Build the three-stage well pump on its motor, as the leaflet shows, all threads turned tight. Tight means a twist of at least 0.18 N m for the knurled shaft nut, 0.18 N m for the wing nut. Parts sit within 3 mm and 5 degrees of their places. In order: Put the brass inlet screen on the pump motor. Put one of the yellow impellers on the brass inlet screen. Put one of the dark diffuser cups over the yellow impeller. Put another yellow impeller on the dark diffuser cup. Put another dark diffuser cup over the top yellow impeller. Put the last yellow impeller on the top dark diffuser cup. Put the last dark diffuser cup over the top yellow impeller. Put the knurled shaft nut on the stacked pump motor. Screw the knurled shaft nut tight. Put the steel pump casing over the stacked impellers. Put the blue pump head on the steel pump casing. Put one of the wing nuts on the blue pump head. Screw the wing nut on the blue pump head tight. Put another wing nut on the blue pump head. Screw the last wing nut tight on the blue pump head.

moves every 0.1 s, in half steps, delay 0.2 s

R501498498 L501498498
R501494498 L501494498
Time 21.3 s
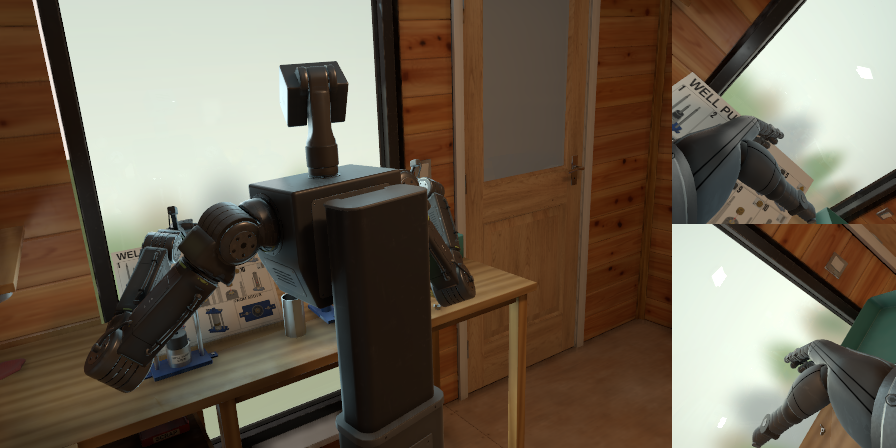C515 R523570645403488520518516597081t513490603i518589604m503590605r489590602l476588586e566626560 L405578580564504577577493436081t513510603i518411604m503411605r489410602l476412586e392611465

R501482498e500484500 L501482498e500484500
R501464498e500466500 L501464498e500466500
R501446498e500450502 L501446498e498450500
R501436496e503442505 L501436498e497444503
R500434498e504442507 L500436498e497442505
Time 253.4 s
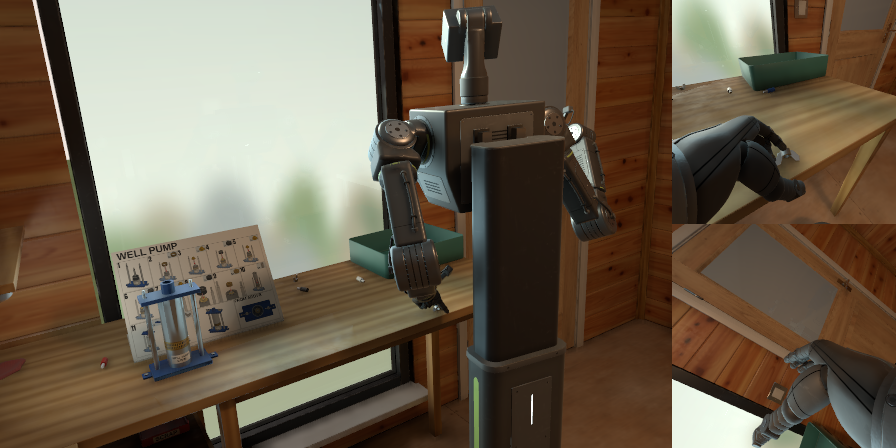C515 R653544683414488549547516587081t513490603i518589604m503590605r489590602l476588586e668600590 L563655593556580521535500406029t513489605i513431605m505464562r492467556l482467550e533587497

L496500507
L496500507
L496502509i499500500
L496502509
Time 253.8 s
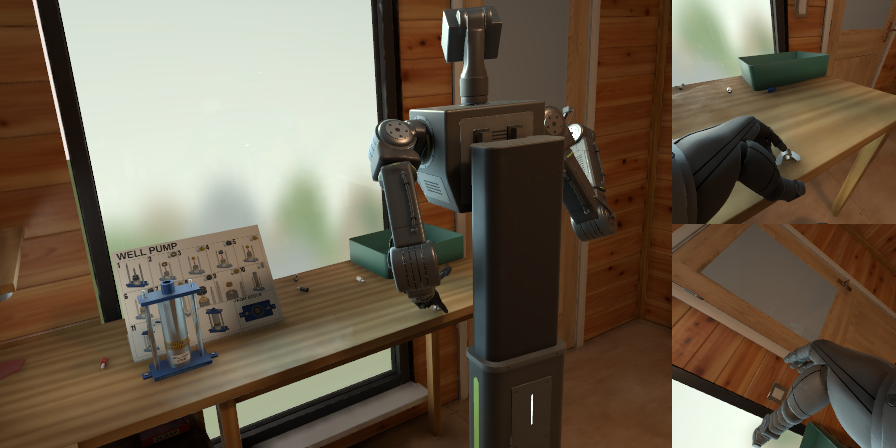C515 R653544683414488549547516587081t513490603i518589604m503590605r489590602l476588586e668600590 L563655594556580521535500406028t513489605i513433605m505464562r492467556l482467550e533588497

L496502509
L496502507
L496504507
L496504507
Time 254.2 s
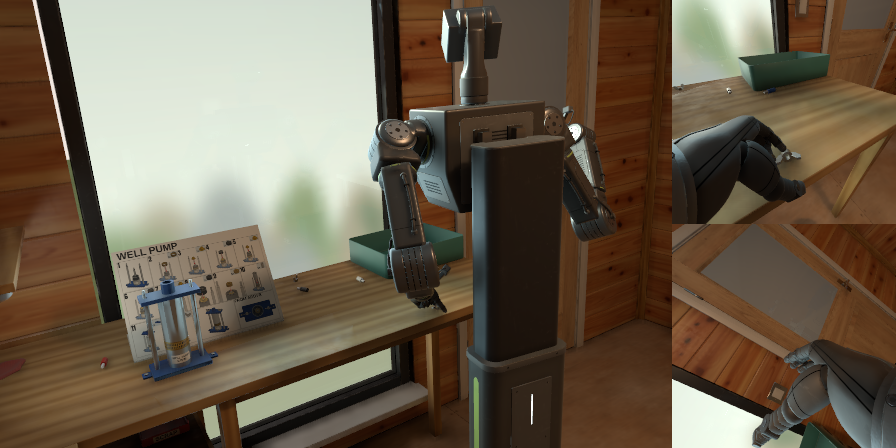C515 R653544683414488549547516587081t513490603i518589604m503590605r489590602l476588586e668600590 L562656596556580521535500406028t513489605i512433605m505464562r492467556l482467550e533589499

L496502507
L496492511i501500500
L495478514
L494466512
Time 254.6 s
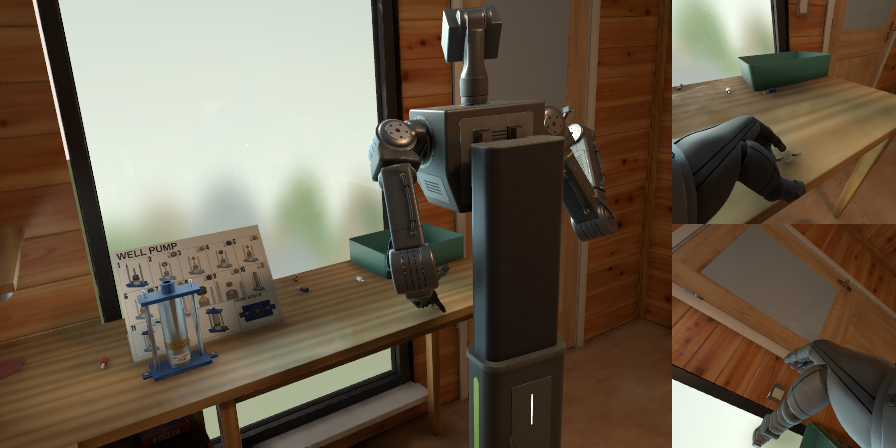C515 R653544683414488549547516587081t513490603i518589604m503590605r489590602l476588586e668600590 L562656597556580521535500406028t513489605i512433605m505464562r492467556l482467550e532590499

L491462504
L476470493
L459482483
L450490479
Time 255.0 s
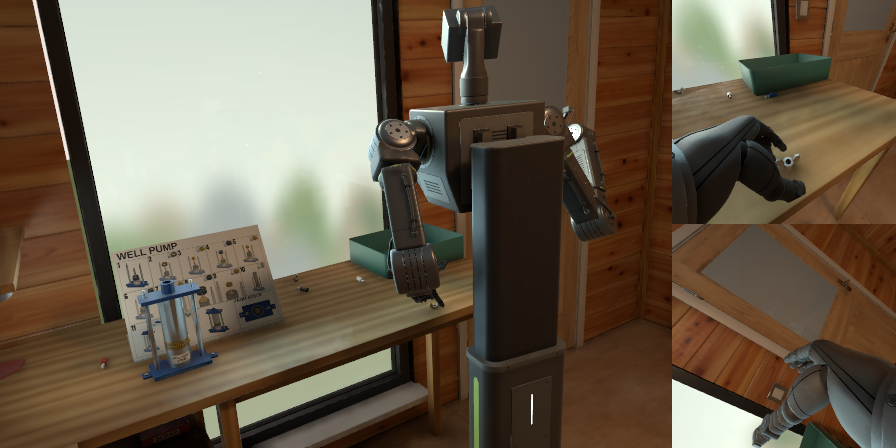C515 R653544683414488549547516587081t513490603i518589604m503590605r489590602l476588586e668600590 L561652599556580521535500406028t513489605i513433605m505464562r492467556l482467550e533590499

L452496480
L468498485
L484500491
L493500497
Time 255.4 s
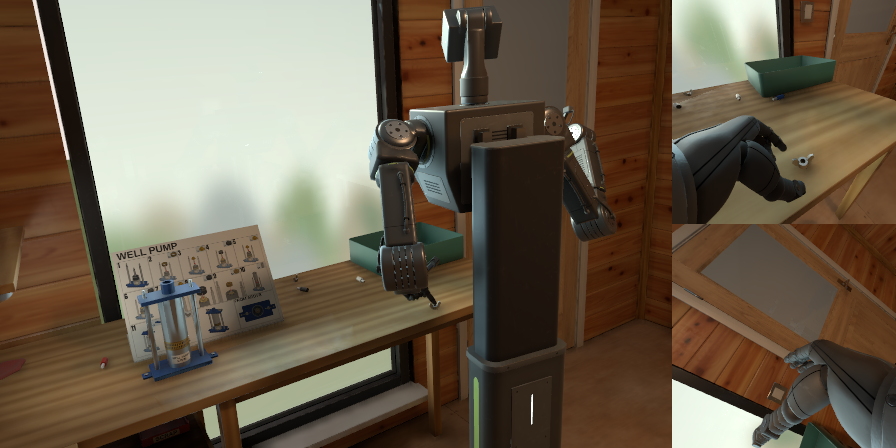C515 R653543683413488549547516587081t513490603i518589604m503590605r489590602l476588586e668600590 L554649596556580521535500406028t513489605i513433605m505464562r492467556l482467550e525587496

hold
hold
hold
L500500510500506500500t500495500i500505500
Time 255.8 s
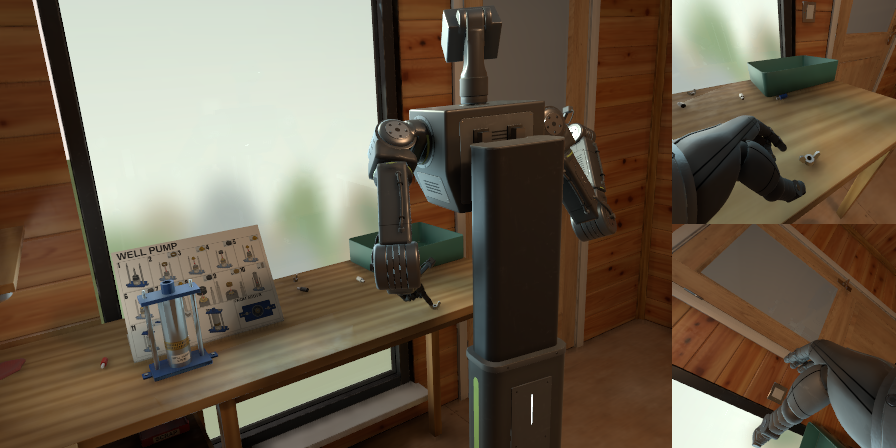C515 R653544683414488549547516587081t513490603i518589604m503590605r489590602l476588586e668600590 L552649595556580521535500406028t513489605i513433605m505464562r492467556l482467550e524587496

L501500522500510500500
L503508532500514500500t500495500i500505500
L508518535500514500500t500499500i500502500
L517526529t500494499i500506499m500500499r500500499l500500499
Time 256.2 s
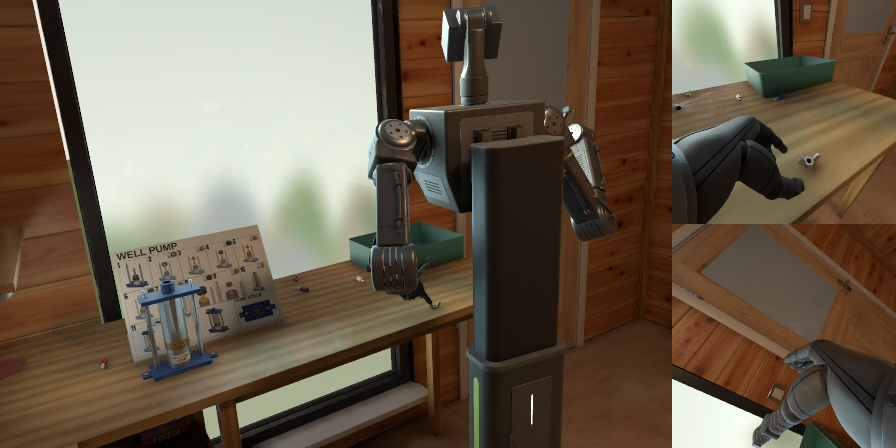C515 R653543683414488549547516587081t513490603i518589604m503590605r489590602l476588586e668600590 L553650598557580518531500405022t513485605i513437605m505464562r492467556l482467550e521589499

L523530521t500498500i500502500m500499500r500499500l501500500
L528530514t500496499i500504499m500499500
L529528510t500501500i500499500m500500501
L526526506
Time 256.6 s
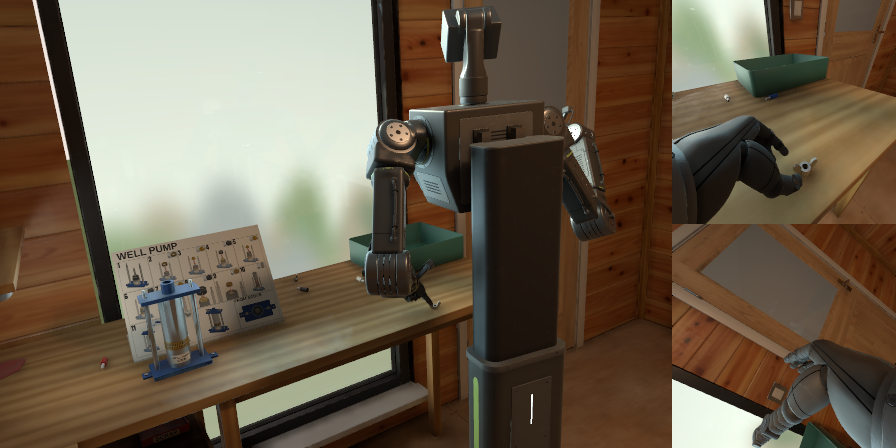C515 R653544684414488549547516587081t513490603i518589604m503590605r489590602l476588586e668600590 L556654602558580516527500404017t513482605i513440605m505463562r492466555l482467550e520593503

L520524506
Lr500501500
L506508501
hold
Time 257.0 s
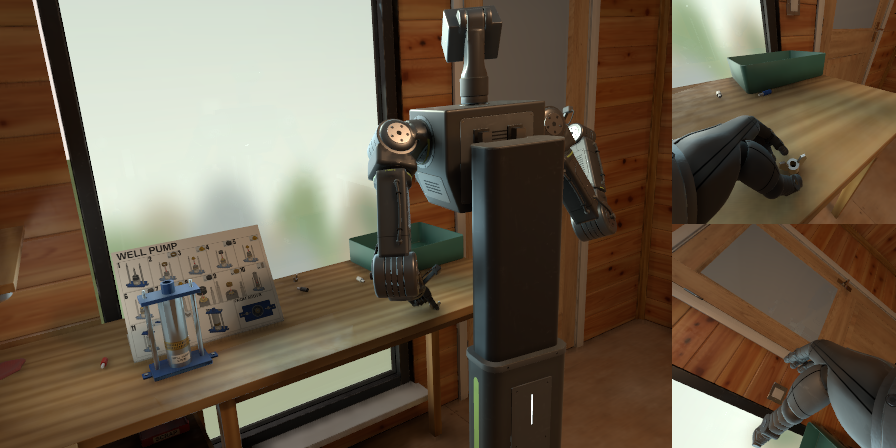C515 R653544683414488549547516587081t513490603i518589604m503590605r489590602l476588586e668600590 L560658603558580516527500404018t513482604i513440605m505463563r492466556l483467550e525596506

hold
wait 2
Lt500495500i500504500
Lt500489500i500510500
Lt499488500i500511500
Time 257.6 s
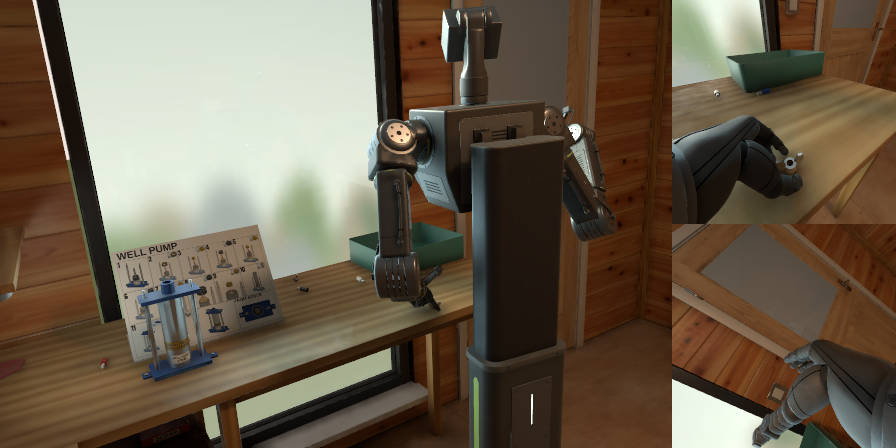C515 R653544683414488549547516587081t513490603i518589604m503590605r489590602l476588586e668600590 L560658603558580516527500404018t513482604i513440605m505463563r492467556l483467550e525596506

Lt500498500i500502500
Lt500494498i501505498m500500499r500499498l500500499
Lt500492497i501507497m500500497r500500497l500500498
L498498500t500494498i501505498
